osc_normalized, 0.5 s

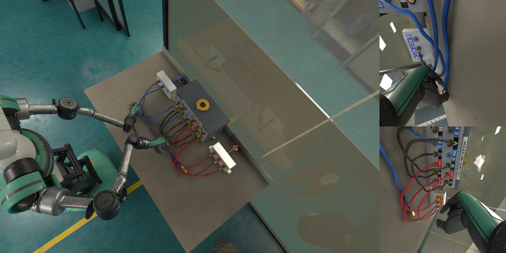R 588 -322 172, 17 -79 -59, 98 21 1, 7, tips 15 31 124, 15 63 126, 6 44 74, -10 40 66, -22 39 59. L 590 102 12, -3 81 -59, -100 -3 0, 7, tips 15 -31 124, 15 -62 126, 6 -44 74, -10 -40 66, -21 -39 59. Base. Camera 432 -574 1354, 28 24 -93, 81 -58 9

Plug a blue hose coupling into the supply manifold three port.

[0.000, 0.000, 0.000, 0.000, 0.000, 0.000, 0.85, 0.000, 0.000, 0.000, 0.000, 0.000, 0.000, 0.000, 0.000, 0.000, 0.000, 0.000, 0.000, 0.000, 0.000, 0.000, 0.002, 0.023, -0.003, 0.000, 0.000, 0.000, 0.95, 0.000, -0.024, 0.000, 0.008, 0.033, 0.001, 0.000, 0.000, 0.000, 0.000, 0.000, 0.000, 0.000, 0.000, 0.000, 0.000, 0.000, 0.000]
